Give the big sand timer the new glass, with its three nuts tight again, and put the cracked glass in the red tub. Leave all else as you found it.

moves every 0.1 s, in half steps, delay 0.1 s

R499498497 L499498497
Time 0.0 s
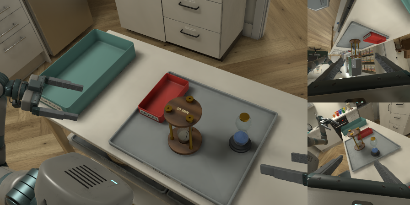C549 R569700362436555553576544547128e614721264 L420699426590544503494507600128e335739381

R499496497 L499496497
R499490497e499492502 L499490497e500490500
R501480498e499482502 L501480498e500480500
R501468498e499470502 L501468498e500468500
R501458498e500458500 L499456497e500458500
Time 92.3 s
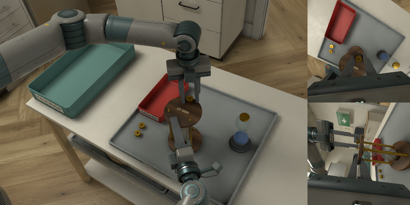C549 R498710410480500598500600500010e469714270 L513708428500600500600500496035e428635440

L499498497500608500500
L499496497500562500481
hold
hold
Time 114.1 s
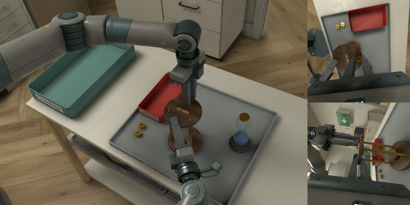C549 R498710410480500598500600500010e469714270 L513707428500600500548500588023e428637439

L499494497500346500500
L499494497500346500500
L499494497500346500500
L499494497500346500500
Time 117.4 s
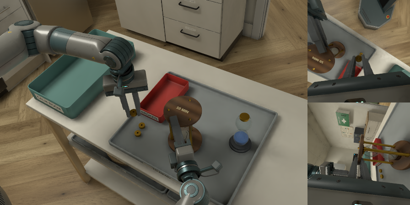C549 R498708410480501598500600499010e470714270 L464711417500600500400500494023e386648450

R501456498 L489652496500570500500
R499468497 L495650496501566498500
L497638497501560498500
L497612497501548498500
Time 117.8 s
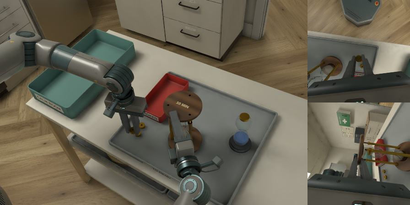C549 R498702410480501598500600499010e472713269 L461735416499600500406500533023e383656447

L499584497501536498500
L501556498
L499538497
L501520498500504500500
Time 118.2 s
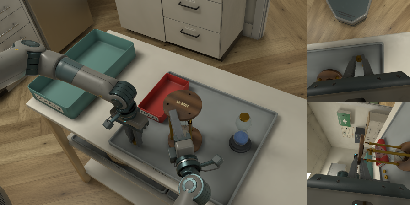C549 R498701410480500598500600500010e472713269 L460751416500600500415500553023e383662444

hold
hold
L499498497
hold
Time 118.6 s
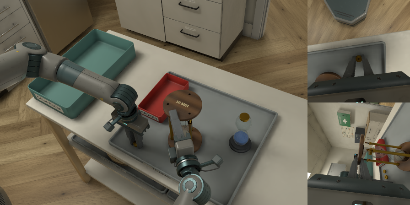C549 R498701410480500598500600500010e472713269 L461754416500600500416500555023e383663443

hold
R504496489 L499498497500500500512
R513496477 L499496497
R528496455 L499486497
R543498433 L501472496501502498500
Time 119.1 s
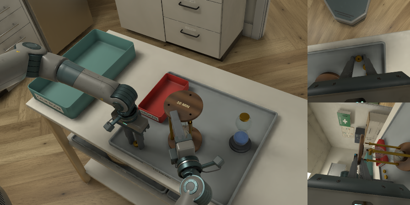C549 R499701409480500598500600500010e473713268 L460754416500600499416500555035e383663443

R556498416e521500444 L507446498502516494500
R562498404 L513422499502532490508
R566496401 L525394501503556482500
R566496399 L533376504504576478505
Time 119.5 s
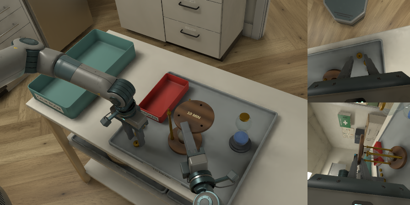C549 R508701396480501598500600499010e476713260 L462745416503600500422503563043e382660445

R565496403 L544366504508592473500
R560496410 L550368504512596468505
R547498428 L554386504515584461500
R533496448 L556408504515568450505
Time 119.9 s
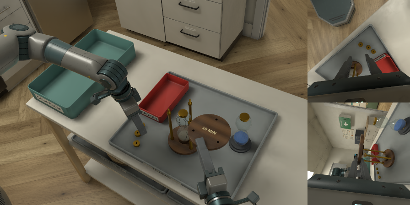C549 R518701381480500598500600500010e481712248 L469725417519598499462508592053e379650450

R518496470 L554432505514548441500
L552446505511536431505e410486500
L550454504511526427500e409496493
L550456504511522427504
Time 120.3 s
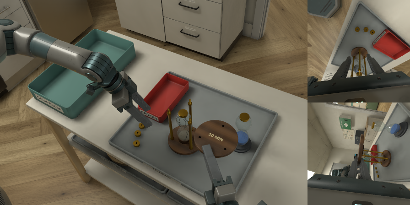C549 R521701376480500598500600500010e482711244 L478714418548587498491508599063e369645451

L544460502510518433500
L539466500511516442500
L529476498508512456500
L518484498508508469500
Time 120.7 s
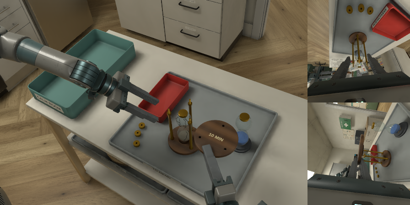C549 R522701376480500598500600500010e482711244 L485709419575566496503503600067e356646449

R499498497 L509490499
hold
hold
hold
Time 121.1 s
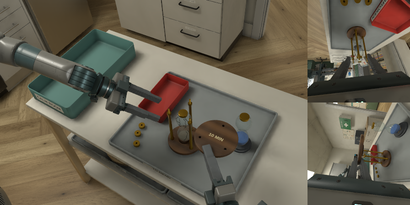C549 R522701376480500598500600500010e482711244 L487707419582558495506500600067e353649448

hold
L510506495
L524514494
L545530494
L562540494
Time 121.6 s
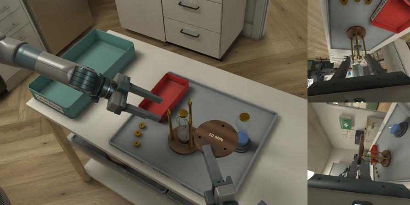C549 R521701376480500598500600500010e482711244 L488708419582557495506500600067e354650447

L571548493
L571548493e567562481
L565542493e561556480
L554536493e554546482
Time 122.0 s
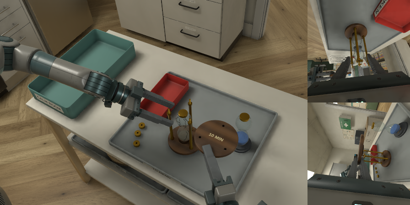C549 R522701376480500598500600500010e482711244 L499715419582558495506500600067e364658446

L543528495e544530487
L532520495
L519512496
hold
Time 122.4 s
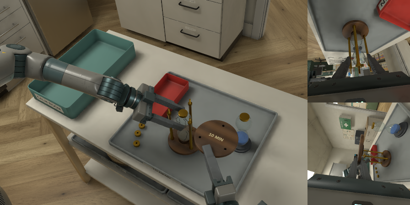C549 R522701376480500598500600500010e482711244 L506721418582558495506500600067e371664443

hold
hold
L499498497500500500496
hold
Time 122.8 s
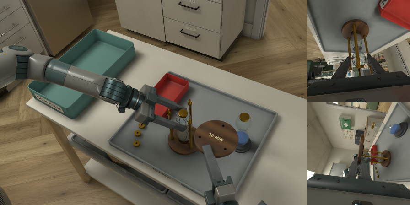C549 R522701376480500598500600500010e482711244 L508722418582558495506500600067e372665443

L501498498500500500496
hold
L499496497500500500496
hold
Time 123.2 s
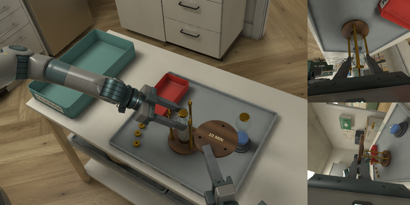C549 R522701376480500598500600500010e482711244 L508722418582558495506500600059e372665443

L499496497500500500496
L499498497
L499498497501500498496
hold
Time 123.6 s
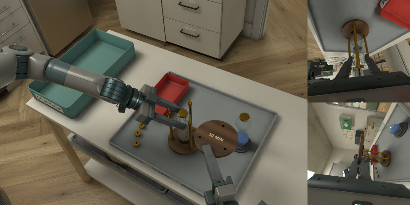C549 R522701376480500598500600500010e482711244 L508722418582558495506500600052e372665443

hold
L499498497500500500500
hold
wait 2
L499488497
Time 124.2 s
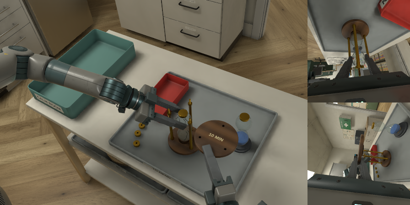C549 R522701376480500598500600500010e482711244 L508722418582557495506500600052e372665443

L499476497
L501454498
L501434498
L499402497e503452525
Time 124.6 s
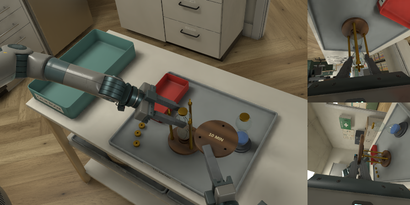C549 R522701376480500598500600500010e482711244 L508718418582557495506500600052e372664443

L499376497e506436530
L499354497e507426533
L499344497e509420533
L493342506e503418531
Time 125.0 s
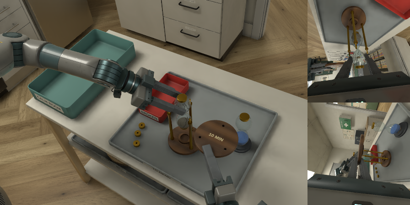C549 R522701376480500598500600500010e482711244 L508699418582557495506500600052e372655447

L487352517504502501500e497416529
L479388533524504511500e506422524
L472432545545508522500e518430520
L465472559561510532500
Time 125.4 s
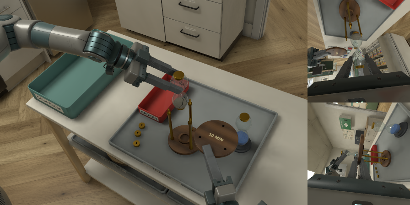C549 R522701376480500598500600500010e482711244 L506677422580560498507494600052e372642452

L458496570567514536500
L455510577568516541500
L452518580566518545500
L453526578562520550500
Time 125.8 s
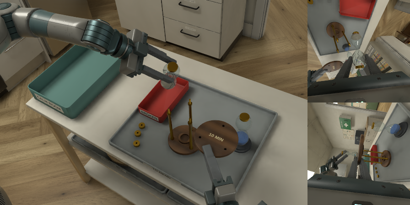C549 R522701376480500598500600500010e482711244 L500677433567572516519462590052e375633454

L453532572561522553500
L457542567557528552500
L462552560555538551500e532482501
L465566553552550550500
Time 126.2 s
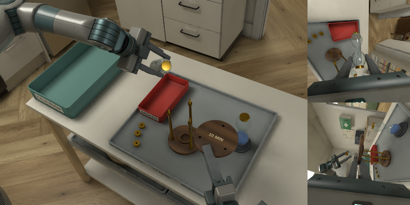C549 R522701376480500598500600500010e482711244 L493683445550580534544443570052e380629455

L469578548550562549500
L474592541548570548500
L476604534546572548500
L480612529543574549500
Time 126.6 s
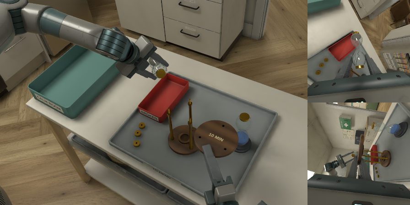C549 R522701376480500598500600500010e482711244 L488696453541581541577445533052e382628455

L481614527543574551500
L482614525541576550500e528520494
L482614525540574552500e537518493
L483610523537572548500e540518492
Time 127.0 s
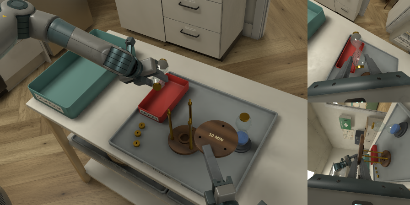C549 R522701376480500598500600500010e482711244 L485715458536582545593467486052e384632454

L483600521534564545500e542520490
L487578517527552536500e535514492
L489554511518536526500
L494530504509522516500
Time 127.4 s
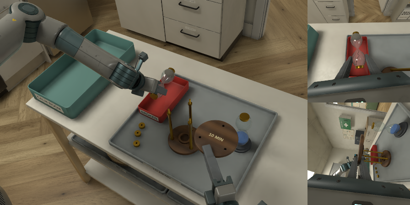C549 R522701376480500598500600500010e482711244 L483731462532582548587494451052e390634453

L496512500505510508500
hold
hold
hold
